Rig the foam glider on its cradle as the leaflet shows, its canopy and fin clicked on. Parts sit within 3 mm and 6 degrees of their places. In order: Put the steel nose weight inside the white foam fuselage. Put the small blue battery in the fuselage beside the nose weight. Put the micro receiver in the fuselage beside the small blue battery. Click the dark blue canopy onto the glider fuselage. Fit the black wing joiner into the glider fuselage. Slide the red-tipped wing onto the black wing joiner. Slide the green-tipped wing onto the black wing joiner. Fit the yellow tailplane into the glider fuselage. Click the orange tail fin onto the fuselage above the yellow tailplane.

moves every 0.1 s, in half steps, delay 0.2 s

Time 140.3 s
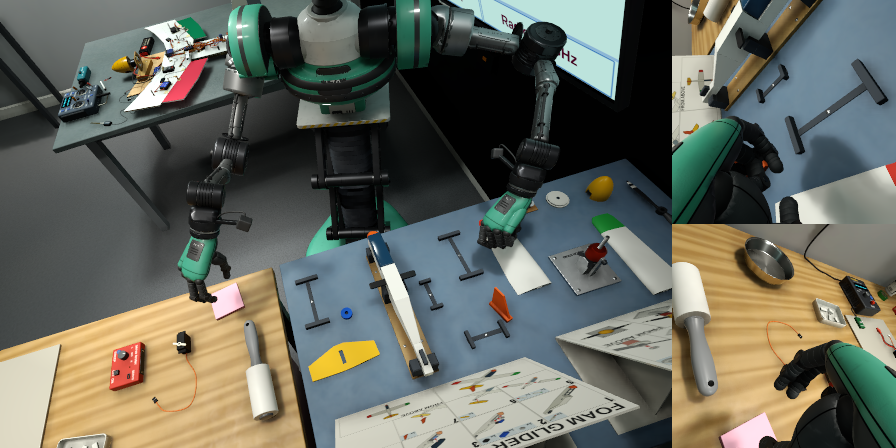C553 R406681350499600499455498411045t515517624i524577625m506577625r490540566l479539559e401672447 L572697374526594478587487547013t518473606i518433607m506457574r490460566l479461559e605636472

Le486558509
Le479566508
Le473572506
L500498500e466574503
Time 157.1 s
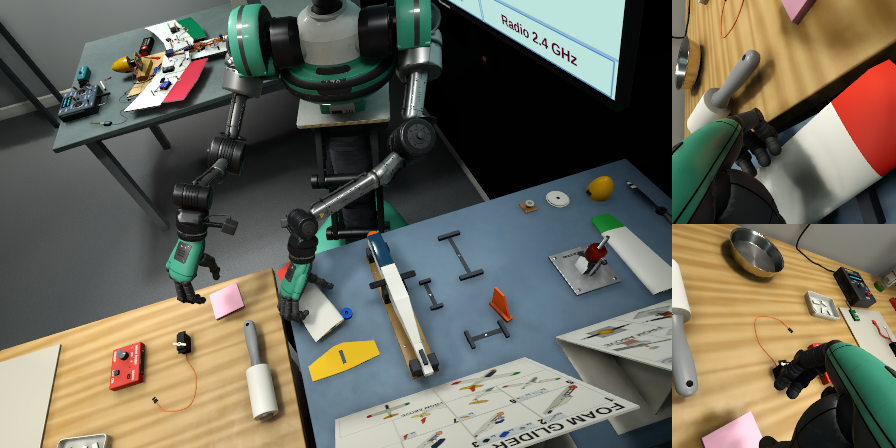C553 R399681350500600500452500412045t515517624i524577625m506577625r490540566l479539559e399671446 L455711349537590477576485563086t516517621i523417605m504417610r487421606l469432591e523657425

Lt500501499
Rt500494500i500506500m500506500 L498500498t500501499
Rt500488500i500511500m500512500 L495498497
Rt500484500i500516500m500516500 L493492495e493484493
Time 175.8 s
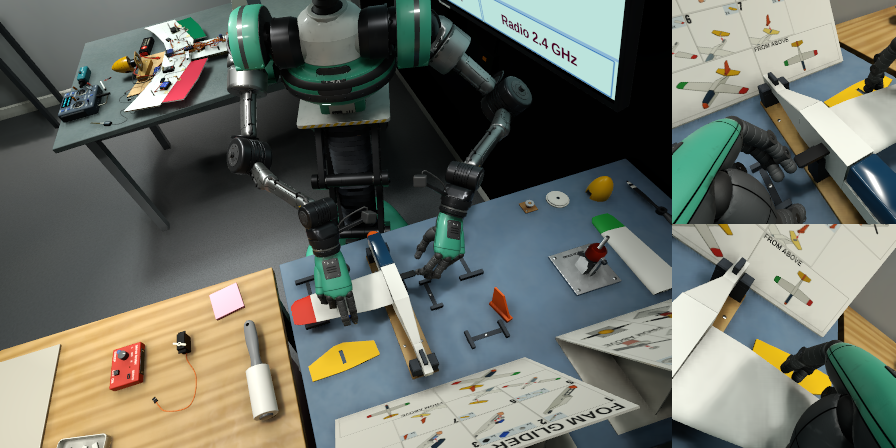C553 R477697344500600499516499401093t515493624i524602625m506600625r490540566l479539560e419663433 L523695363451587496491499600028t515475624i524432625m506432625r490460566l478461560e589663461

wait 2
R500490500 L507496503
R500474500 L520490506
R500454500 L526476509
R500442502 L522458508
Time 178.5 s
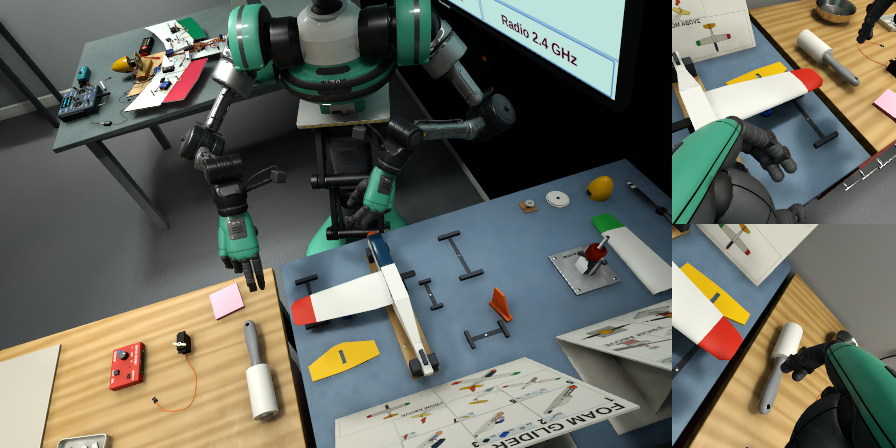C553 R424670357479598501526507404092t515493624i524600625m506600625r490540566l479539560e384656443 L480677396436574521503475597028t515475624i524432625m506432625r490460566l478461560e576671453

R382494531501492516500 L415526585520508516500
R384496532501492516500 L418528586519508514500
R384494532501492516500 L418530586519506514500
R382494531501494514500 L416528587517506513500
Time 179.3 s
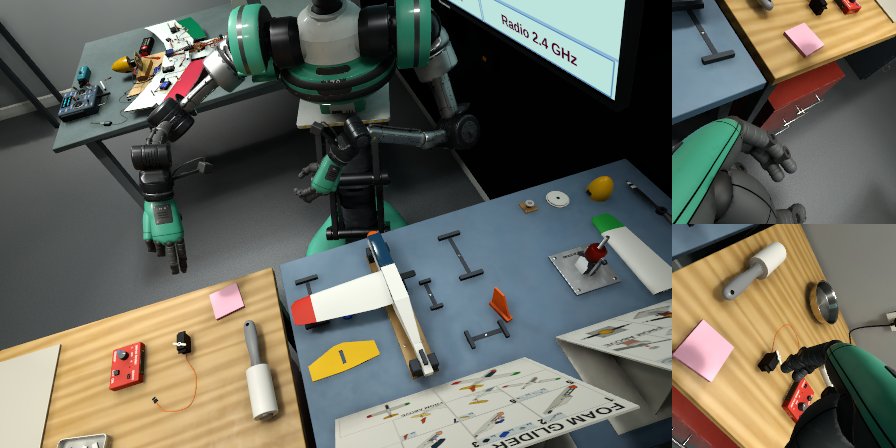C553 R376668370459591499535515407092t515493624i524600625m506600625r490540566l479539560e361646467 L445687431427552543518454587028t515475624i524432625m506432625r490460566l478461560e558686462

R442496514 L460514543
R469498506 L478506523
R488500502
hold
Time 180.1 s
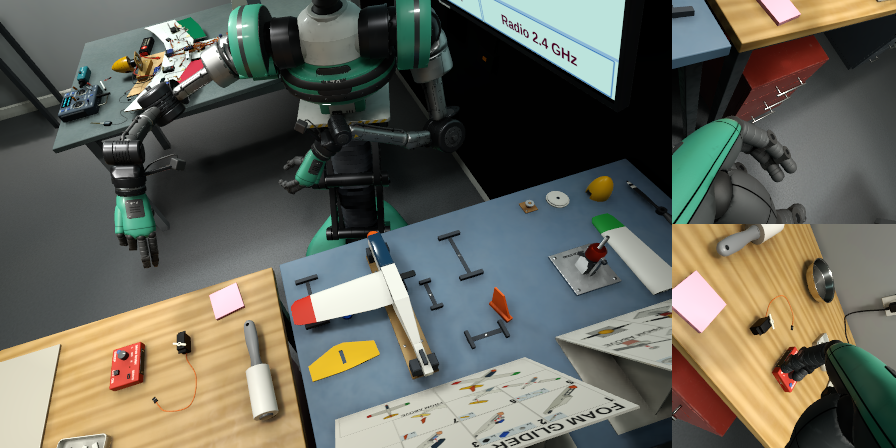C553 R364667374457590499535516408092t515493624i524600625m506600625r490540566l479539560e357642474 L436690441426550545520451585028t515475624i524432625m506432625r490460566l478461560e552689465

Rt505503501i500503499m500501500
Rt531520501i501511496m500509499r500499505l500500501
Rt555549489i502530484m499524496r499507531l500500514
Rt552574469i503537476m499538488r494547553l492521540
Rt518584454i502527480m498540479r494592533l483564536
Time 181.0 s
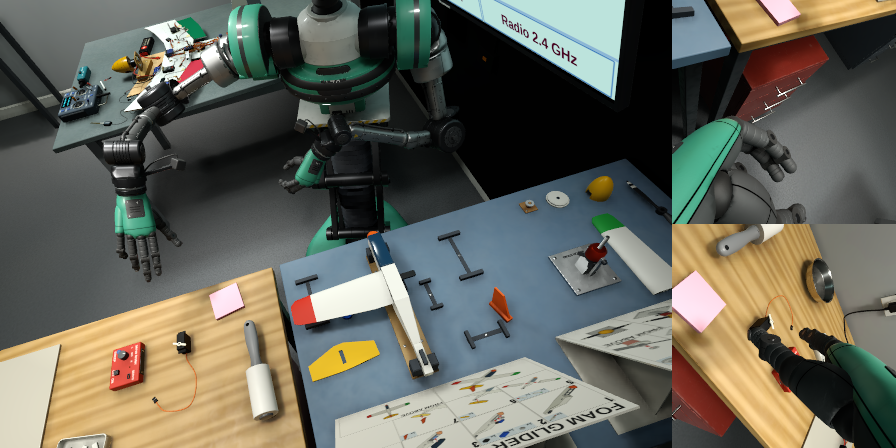C553 R364667374457590499535516408034t567595579i527641601m505648607r483631609l459609597e357642474 L436690441426550545520452585028t515475624i524432625m506432625r490460566l478461560e552689465

Rt501498502i497460513m500467514r501481510l502493504
Rt501497502i498451504m500446509r503458509l505475509
Rt503497502i499462495m500449498r503449500l507459505
Rt503497501r502462492l506462496
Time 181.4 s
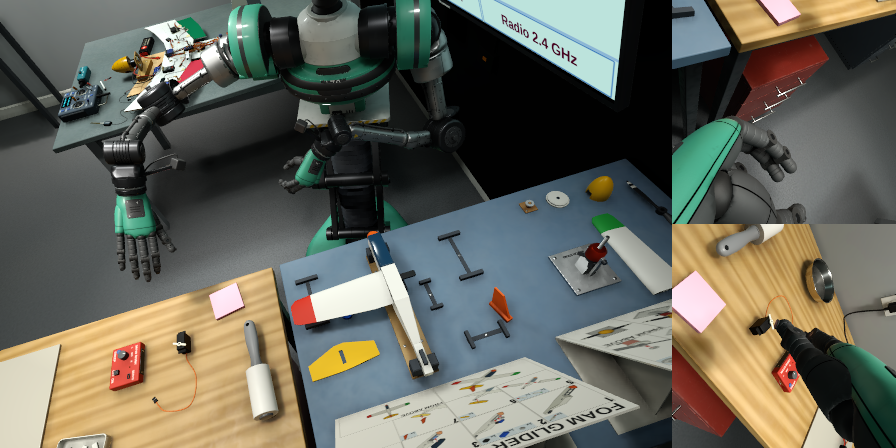C553 R364667374457590499535516408005t562599578i524610614m505627618r484625611l461614593e357642474 L436690441426550545520452585028t515475624i524432625m506432625r490460566l478461560e552689465

Rt502498501i499492496l503477493
Ri500497497m500496498l501491496
Ri500498498l501497498
Rt525463514l501499499
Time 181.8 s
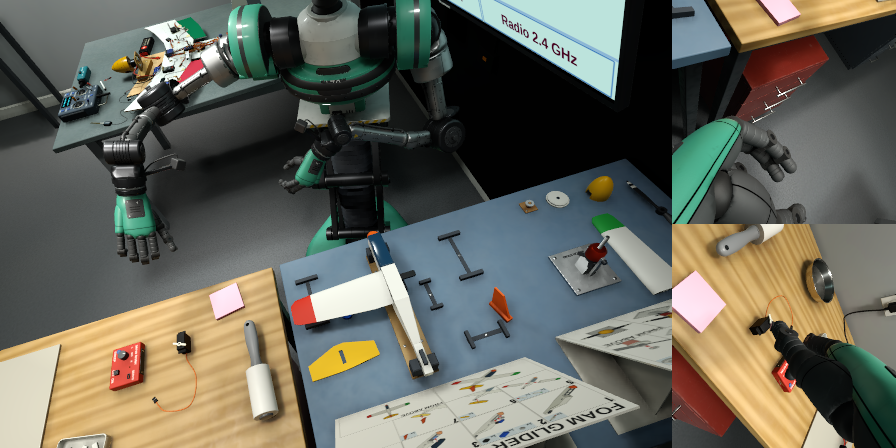C553 R364667374457590499535516408000t564596580i523581606m505586613r487579606l467570592e357642474 L436690441426550545520452585028t515475624i524432625m506432625r490460566l478461560e552689465

Rt523460516
Rt518458515
Rt506458512
Rt505460506
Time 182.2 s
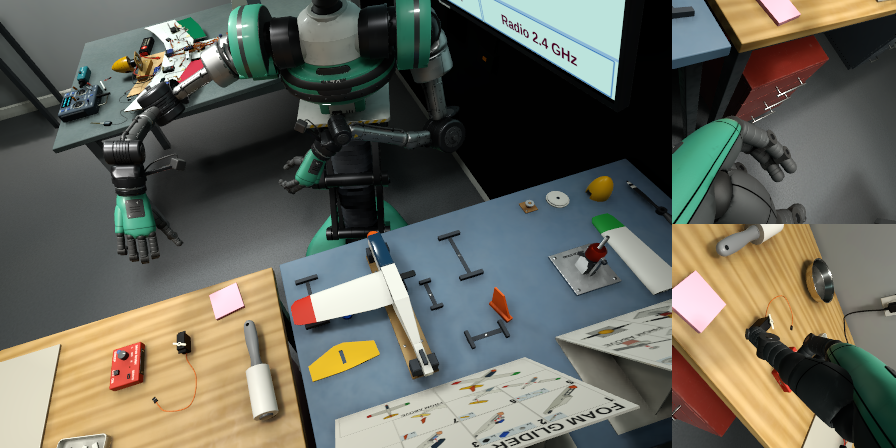C553 R364667374457590499535516408004t585564594i523580605m505584612r487578606l468569591e357642474 L436690441426550545520452585028t515475624i524432625m506432625r490460566l478461560e552689465

Rt499459505
Rt488457505
Rt482461504
Rt479473506
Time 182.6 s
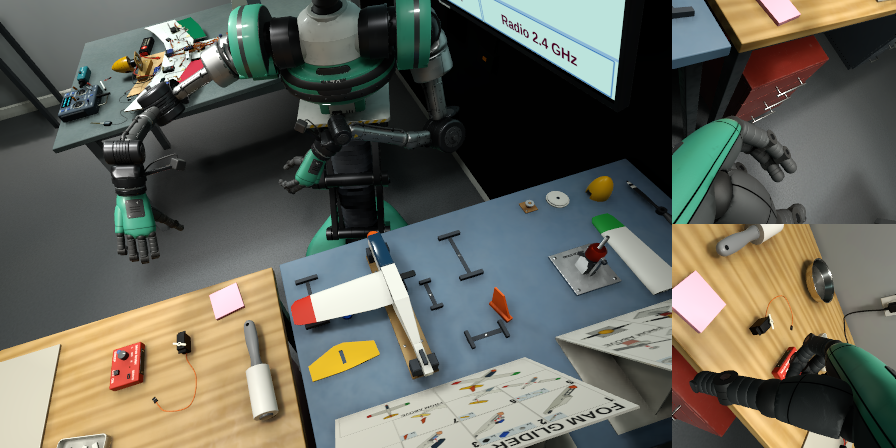C553 R364667374457590499535516408053t589515603i523580605m505584612r487578606l468569591e357642474 L436690441426550545520452585028t515475624i524432625m506432625r490460566l478461560e552689465

Rt477486507
Rt478494508
Rt475497508
Rt473499506
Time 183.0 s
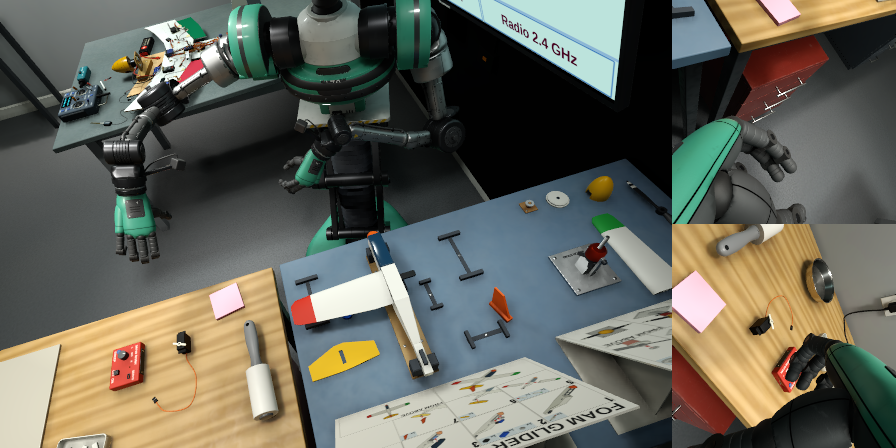C553 R364667374457590499535516408086t561481612i523580605m505584612r487578606l468568591e357642474 L436690441426550545520452585028t515475624i524432625m506432625r490460566l478461560e552689465

Rt473501505
Rt474502502e509522494
Re520544488
Rt492501500e529560482 L500500500
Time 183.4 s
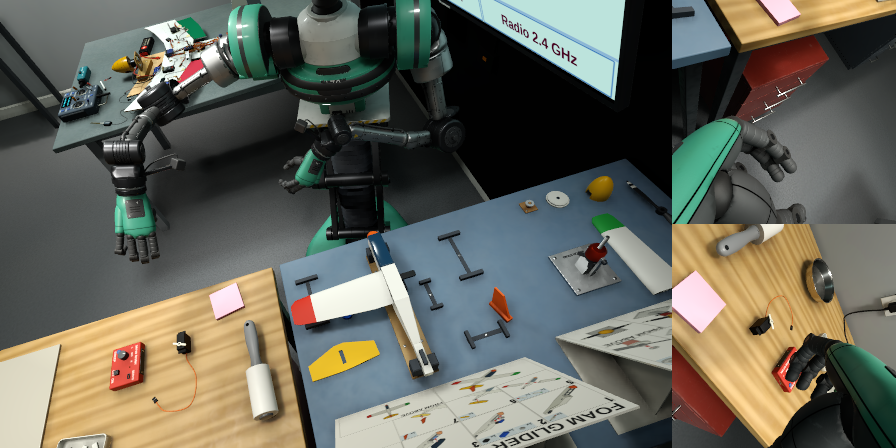C553 R364667374457590499535516408087t528480620i523580605m505584612r487578606l468569591e358643474 L436690441426550545520452585028t515475624i524432625m506432625r490460566l478461560e552689465

Re534560479
R500502500e542562475
Re546558474
R500502502e546550474
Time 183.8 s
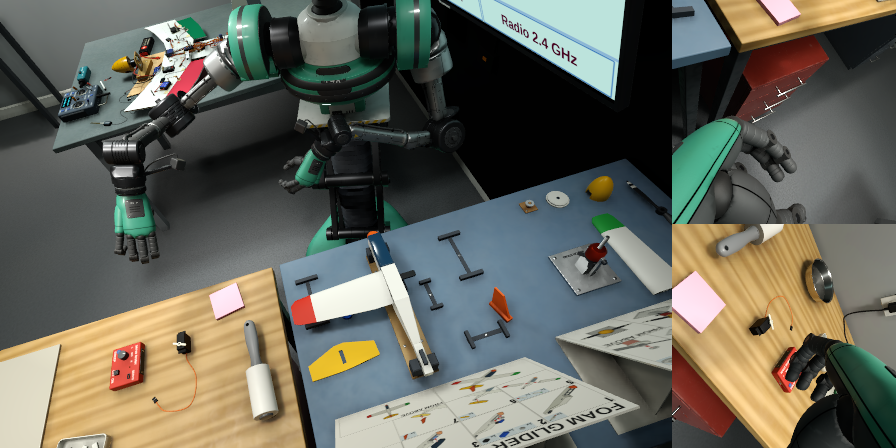C553 R364667374457590498535515408086t516482620i523580605m505584612r487578606l468569591e364655470 L436690441426550545520451585028t515475624i524432625m506432625r490460566l478461560e552689465

Re529530482
hold
hold
hold
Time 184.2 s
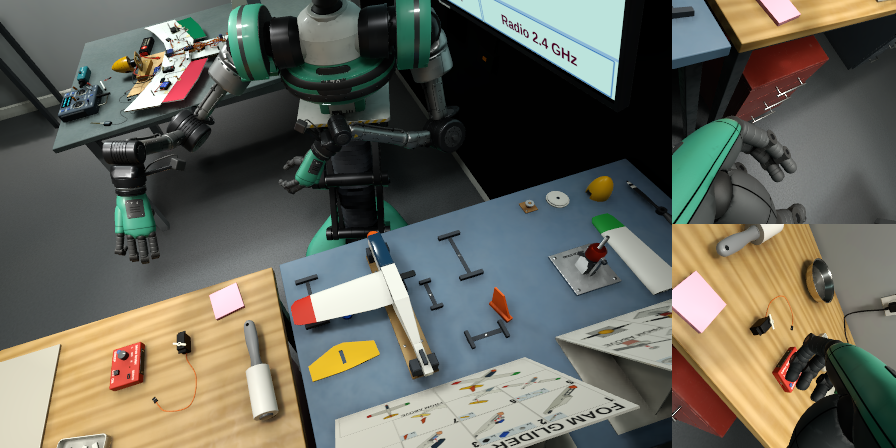C553 R364668374457590499535515408086t516481620i523580605m505584612r487578606l468569591e370662467 L436690441426550545520451585028t515475624i524432625m506432625r490460566l478461560e552689465

hold
hold
B500501505
B501503512
B501505521
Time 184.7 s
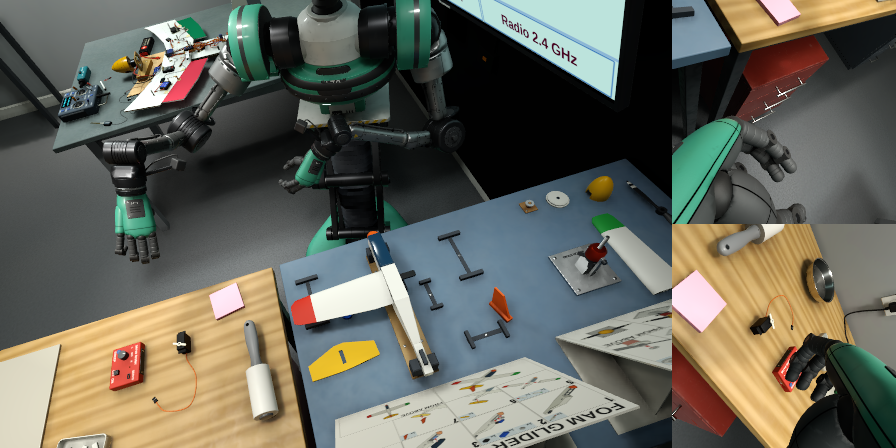C553 R364667374457590499535516408086t516481620i523580605m505584612r487578606l468569591e370662466 L437690441426550545519452585028t515475624i524432625m506432625r490460566l478461560e552689465

B502506528
B502507536
B502509543
B502511550
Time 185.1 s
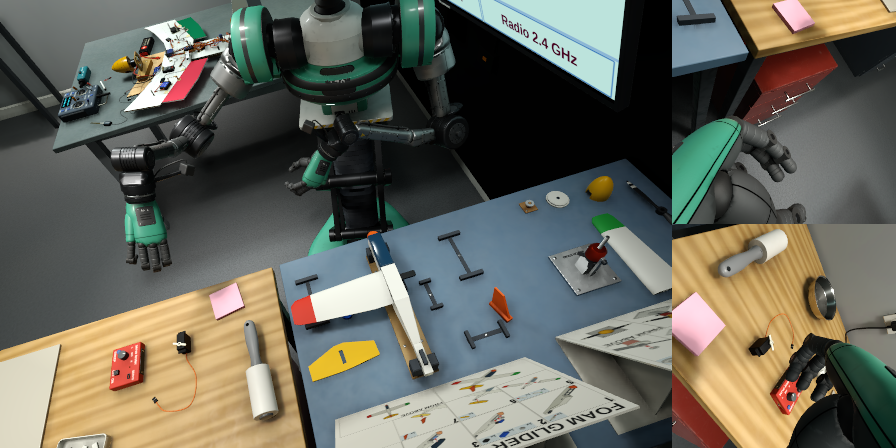C553 R376667365457590495542516411086t516481620i523580605m505584612r487578606l468569591e375662457 L443690437423550540513452586028t515475624i524432625m506432625r490460566l478461560e556689470

B503513557
B503514563
B503515568
B503516573
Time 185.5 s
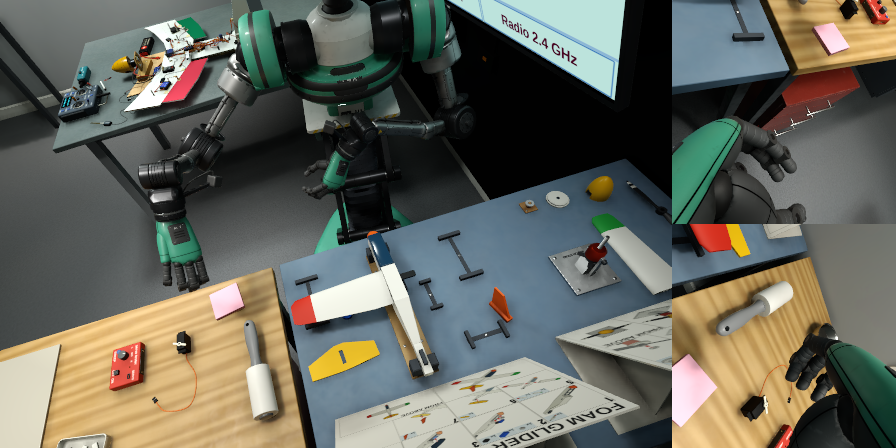C553 R402667349458590489555516418086t516481620i523580605m505584612r487578606l468569591e387662441 L458690431418550527500452587028t515475624i524432625m506432625r490460566l478461560e564689481

B504517578
B504517582
B503518585
B503519587
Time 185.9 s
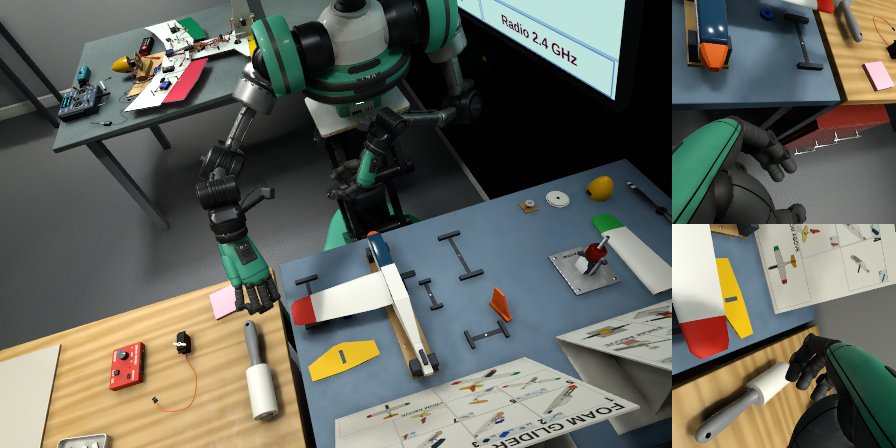C553 R442667334461590480571516432086t516481620i523580605m505584612r487578606l468569591e408662421 L479690426414550509481452585028t515475624i524432625m506432625r490460566l478461560e573689498

R500498502500500500500 B504520589
B504520591
B504520592
B504520591
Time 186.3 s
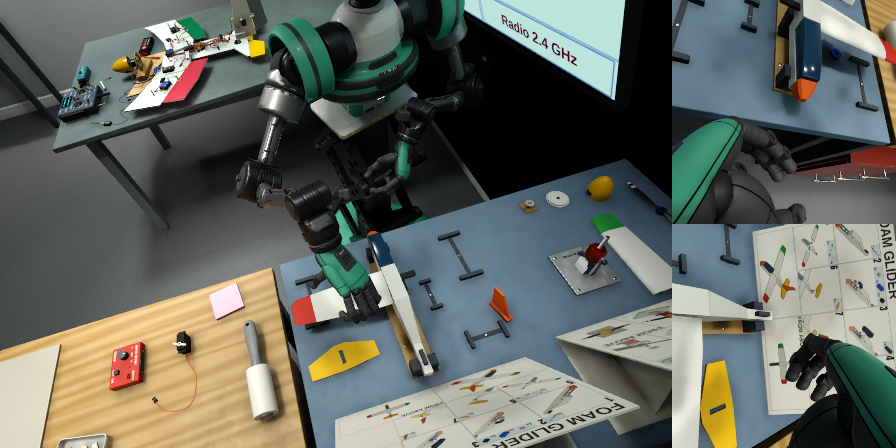C553 R491667328467590472586516451086t516481620i523580605m505584612r487578606l468569591e437662404 L505690426414550488461452578028t515475624i524432625m506432625r490460566l478461560e578689519

B504519590
B503519589
B503519587
B504519584
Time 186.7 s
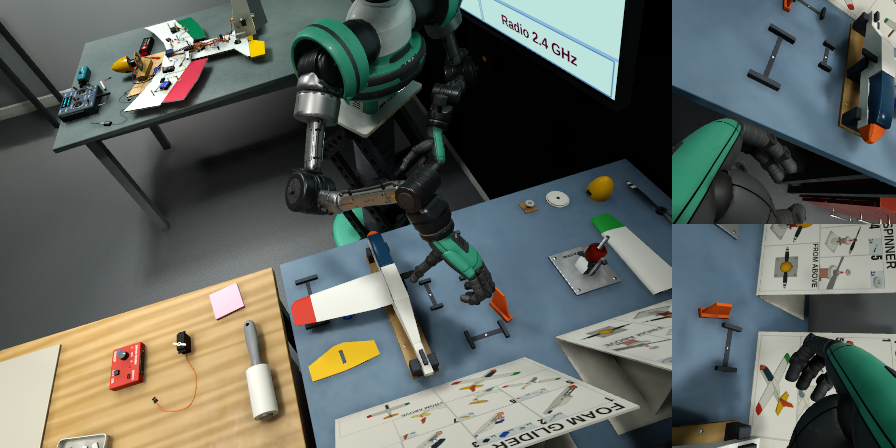C553 R541668335475590464595516475086t516481620i523580605m505584612r487578606l468569591e470662394 L530690433420549466442451566028t515475624i524432625m506432625r490460566l478461560e577689541

B504518580
R500500500 B503516576
B503515571
B503514566
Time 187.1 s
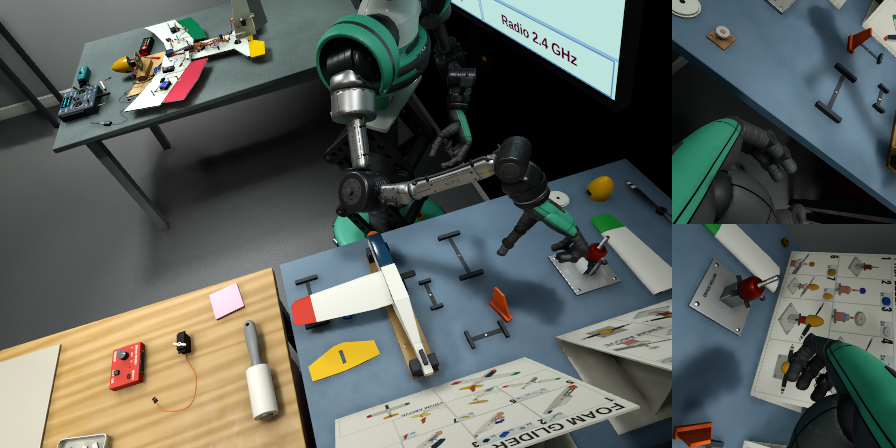C553 R584668352484590460599516497086t516481620i523580605m505584612r487578606l468569591e501662393 L550690444429549449429451551028t515475624i524432625m506432625r490460566l478461560e572689560

B503513560
B502512554
B502510547
B502509540
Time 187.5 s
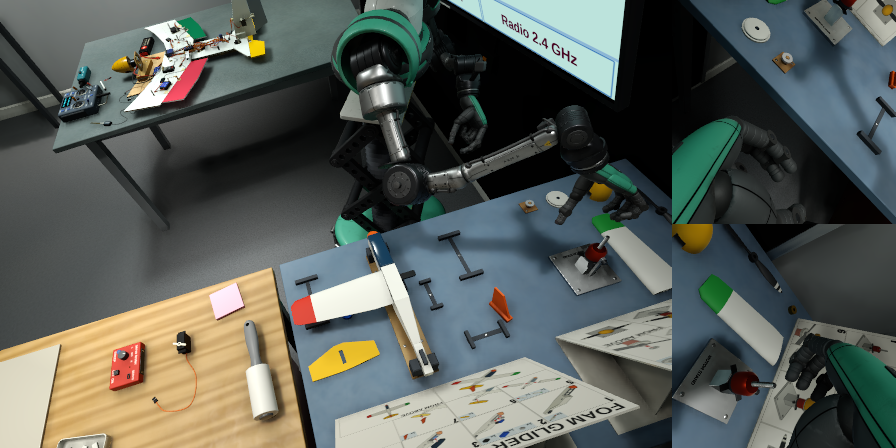C553 R612668370491590457598516514086t516481620i523580605m505584612r487578606l468569591e523662397 L563690456439549438421451538028t515475624i524432625m506432625r490460566l478461560e565689574

B502507533
B502506526
B501504518
B501502510
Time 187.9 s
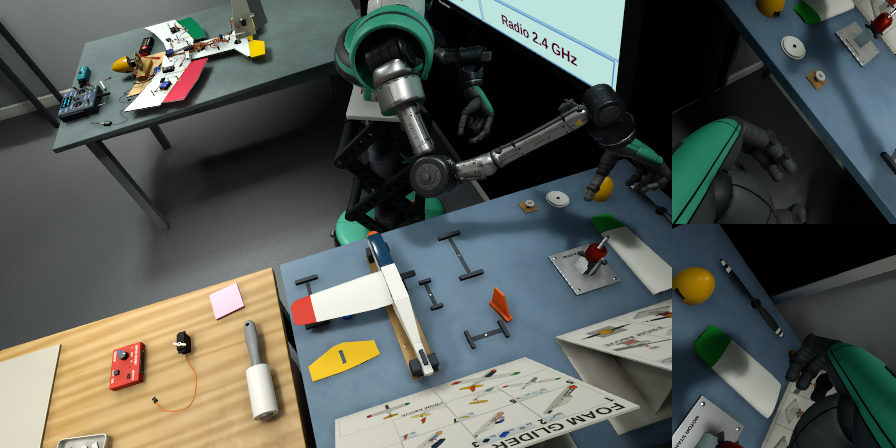C553 R627667383496590457596516523086t516481620i523580605m505584612r487578606l468569591e536662401 L570690464446549432418452530028t515475624i524432625m506432625r490460566l478461560e560689581

hold
hold
hold
hold
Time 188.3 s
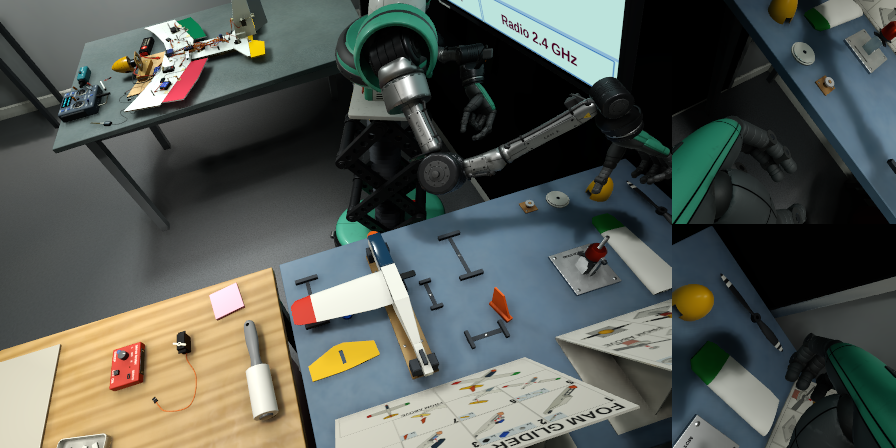C553 R630668385496590457596516525086t516481620i523580605m505584612r487578606l468569591e539662402 L571690465447550431417452529028t515475624i524432625m506432625r490460566l478461560e559689582

hold
R521506492
R543514479
R569526467
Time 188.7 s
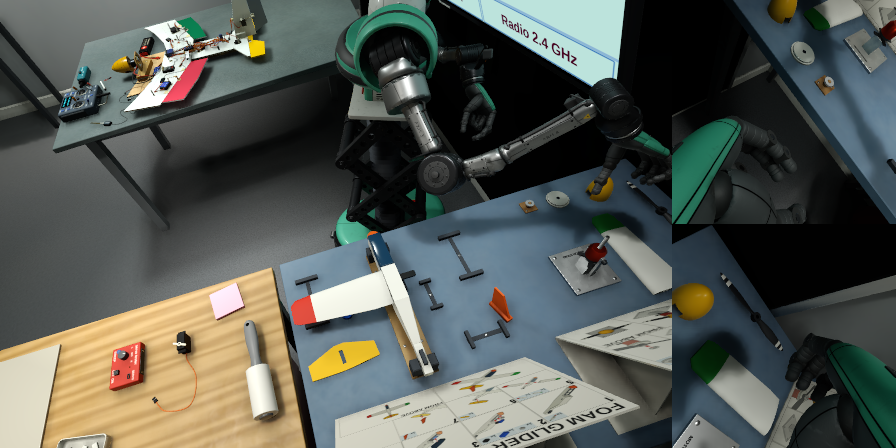C553 R631668385497590457596516525086t516481620i523580605m505584612r487578606l468569591e539662402 L571690465447550431417452529028t515475624i524432625m506432625r490460566l478461560e559689582

R582536461
R587552456500502500500
R580568453
R560588455
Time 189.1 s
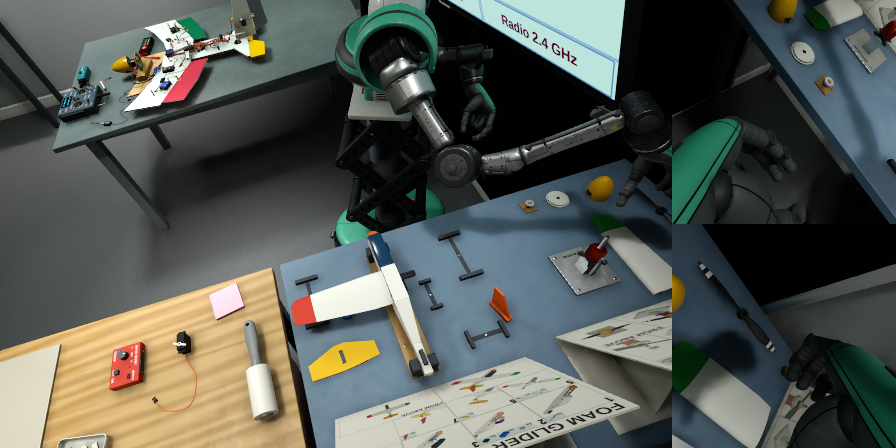C553 R646675377495590457596516524086t516481620i523580605m505584612r487578606l468569591e551658405 L571690465447550431417452529028t515475624i524432625m506432625r490460566l478461560e559689582

R537604460
R516610468497502496500
R506604478
R502584489
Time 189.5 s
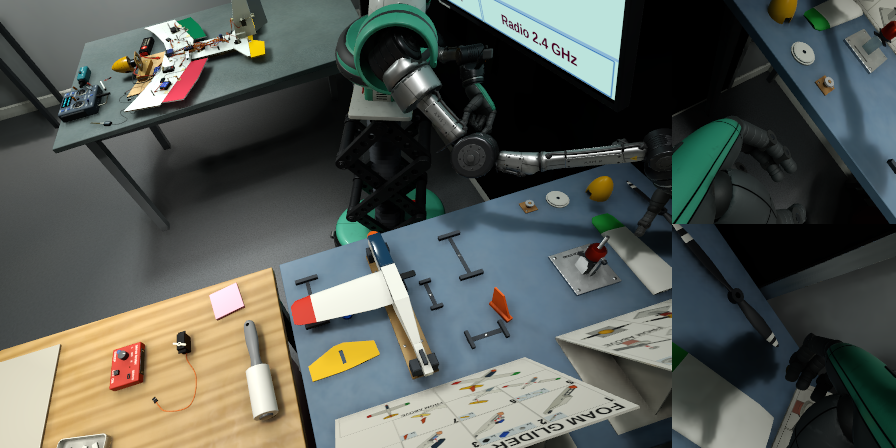C553 R654694368495590457596516523086t516481620i523580605m505584612r487578606l468569591e557658410 L571690465447550431417452529028t515475624i524432625m506432625r490460566l478461560e559689582

R501562496500500500500
R502542498
R500528500
R500514500
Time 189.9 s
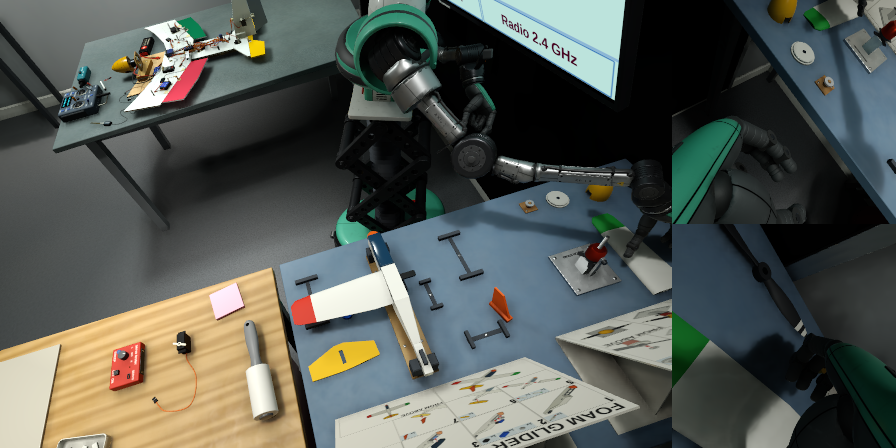C553 R655708367495590457596516523086t516481620i523580605m505584612r487578606l468569591e558660412 L571690465447550431417452529028t515475624i524432625m506432625r490460566l478461560e559689582

hold
hold
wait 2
R498508502t500502501
R497518505
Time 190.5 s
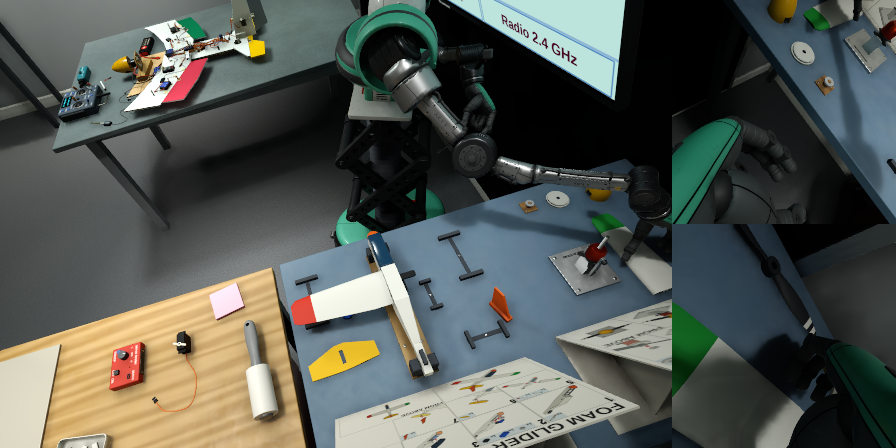C553 R655710367495590457596516523086t516481620i523580605m505584612r487578606l468569591e558661412 L571690465447550431417452529028t515475624i524432625m506432625r490460566l478461560e559689582

R497522505
R498518500t500499500
R500510500
hold
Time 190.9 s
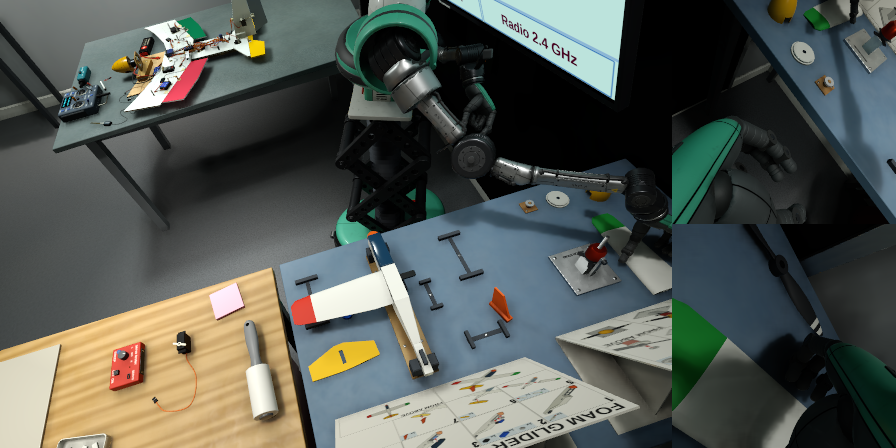C553 R654713367495590457596516523084t516483621i523580605m505584612r487578606l468569591e558662413 L571690465447550431417452529028t515475624i524432625m506432625r490460566l478461560e559689582

hold
R498502500
hold
R500504500500500500500
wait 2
